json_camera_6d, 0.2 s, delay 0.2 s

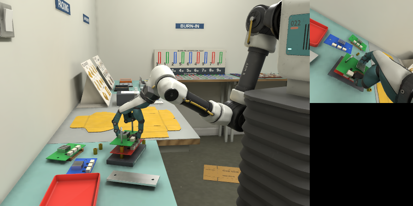R -89 103 914, -6 97 24, -97 -11 22, 55, tips 15 12 124, 23 82 125, 6 82 125, -9 41 58, -21 41 52. Base. Camera 1190, 0 -97 -22
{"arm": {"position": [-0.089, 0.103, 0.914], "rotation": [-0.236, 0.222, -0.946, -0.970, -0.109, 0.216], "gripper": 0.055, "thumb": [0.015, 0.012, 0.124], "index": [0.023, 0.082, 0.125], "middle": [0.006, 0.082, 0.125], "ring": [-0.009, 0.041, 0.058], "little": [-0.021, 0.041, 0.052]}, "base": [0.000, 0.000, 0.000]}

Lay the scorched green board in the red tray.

{"arm": {"position": [-0.091, 0.090, 0.912], "rotation": [-0.227, 0.220, -0.949, -0.972, -0.115, 0.206], "gripper": 0.040, "thumb": [0.016, 0.029, 0.122], "index": [0.023, 0.072, 0.124], "middle": [0.006, 0.073, 0.123], "ring": [-0.010, 0.042, 0.057], "little": [-0.021, 0.041, 0.052]}, "base": [0.000, 0.000, 0.000]}
